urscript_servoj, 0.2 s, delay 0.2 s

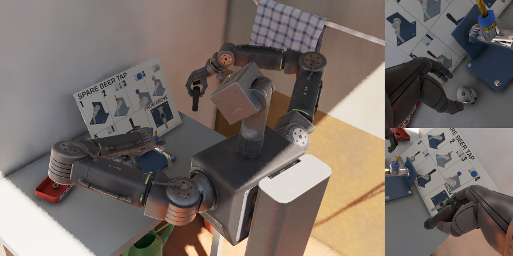R joints -49 121 55 104 108 -49 1, 534 -236 221, 0 0 -100, 79 61 0, 20, tips 14 23 104, 21 56 105, 5 55 105, -9 36 47, -19 35 43. L joints 101 39 -113 125 49 -71 94, 479 93 75, 0 0 -100, -100 5 0, 49, tips 12 -8 105, 20 -70 106, 5 -70 105, -8 -34 55, -18 -33 50. Torso joints 695. Base. Camera -521 727 1130, 59 -54 -60, -63 -77 6
servoj([-0.8600, 2.1057, 0.9545, 1.8220, 1.8913, -0.8588, 0.0185]) # right
rq_move(191) # right
set_thumb([0.014, 0.023, 0.104]) # right
set_index([0.021, 0.056, 0.105]) # right
set_middle([0.005, 0.055, 0.105]) # right
set_ring([-0.009, 0.036, 0.047]) # right
set_little([-0.019, 0.035, 0.043]) # right
servoj([1.7614, 0.6879, -1.9671, 2.1799, 0.8468, -1.2327, 1.6446]) # left
rq_move(99) # left
set_thumb([0.012, -0.008, 0.105]) # left
set_index([0.020, -0.070, 0.106]) # left
set_middle([0.005, -0.070, 0.105]) # left
set_ring([-0.008, -0.034, 0.055]) # left
set_little([-0.018, -0.033, 0.050]) # left
set_torso([0.695])
set_base([0.000, 0.000, 0.0000])

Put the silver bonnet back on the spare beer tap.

servoj([-0.8605, 2.1065, 0.9549, 1.8207, 1.8922, -0.8590, 0.0178]) # right
rq_move(238) # right
set_thumb([0.015, 0.035, 0.101]) # right
set_index([0.019, 0.049, 0.104]) # right
set_middle([0.005, 0.049, 0.103]) # right
set_little([-0.018, 0.035, 0.043]) # right
servoj([1.6978, 0.6733, -1.9906, 2.1525, 0.7706, -1.2141, 1.6688]) # left
rq_move(129) # left
set_thumb([0.013, -0.015, 0.105]) # left
set_index([0.020, -0.065, 0.105]) # left
set_middle([0.005, -0.065, 0.105]) # left
set_ring([-0.008, -0.034, 0.053]) # left
set_little([-0.018, -0.033, 0.048]) # left
set_base([0.000, 0.000, 0.0001])
